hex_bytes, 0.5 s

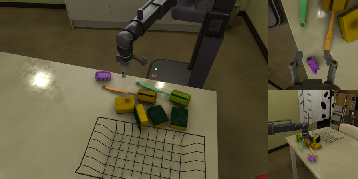R -40 695 683, 0 100 0, -33 0 -95, 50. Camera 801, 0 77 63, 100 0 0

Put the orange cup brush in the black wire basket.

816AAC80880E7FC86749C
